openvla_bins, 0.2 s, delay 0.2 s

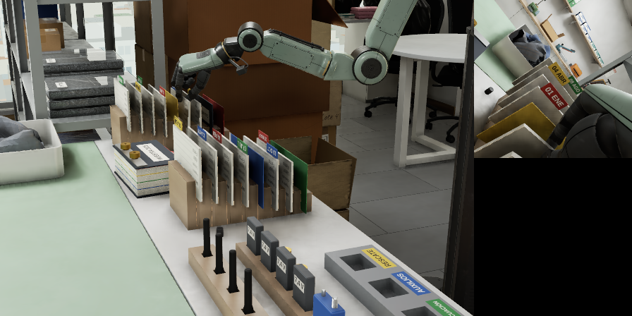R -152 -176 1950, -32 77 55, -94 -23 -24, 0, tips 19 47 149, 22 67 151, 8 52 90, -13 48 80. Base. Camera 583, -1 -95 -31

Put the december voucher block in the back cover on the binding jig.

128 119 125 128 128 128 0 129 133 125 129 124 125 128 128 126 128 128 126 128 128 128
